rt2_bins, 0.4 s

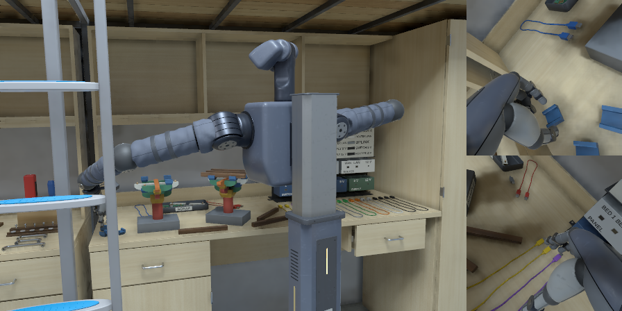R 383 -325 157, -18 21 -96, 96 26 -12, 96, tips 15 -12 123, 21 106 124, 4 106 125, -13 107 122, -28 104 102. L 570 541 36, 0 0 -100, -87 50 0, 25, tips 15 -19 124, 15 -74 126, 7 -44 74, -9 -40 66, -21 -39 59. Base. Camera -1040 752 478, 89 -45 -11, -45 -89 -2

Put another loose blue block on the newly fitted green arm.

0 128 128 128 128 128 128 0 128 128 128 128 128 128 128 128 128 128 128 128 128 128 128 128 129 119 128 128 128 222 128 123 128 128 134 128 128 128 128 128 128 128 128 128 128 128 128 128
